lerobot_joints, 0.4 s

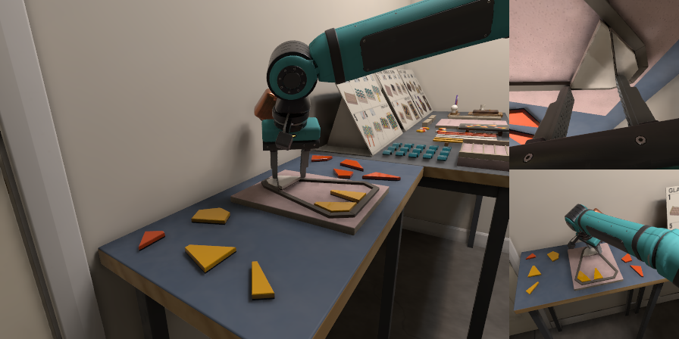R joints -40 12 92 -22 73 84, 673 403 38, 28 -23 -93, 62 78 0, 50. Camera 229 828 229, 77 -57 -29, -61 -79 -4
{"j1.pos": -39.6, "j2.pos": 11.6, "j3.pos": 91.7, "j4.pos": -21.9, "j5.pos": 73.0, "j6.pos": 83.8, "grip.pos": 46}

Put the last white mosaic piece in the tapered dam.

{"j1.pos": -39.5, "j2.pos": 11.7, "j3.pos": 91.6, "j4.pos": -21.8, "j5.pos": 73.1, "j6.pos": 83.7, "grip.pos": 59}
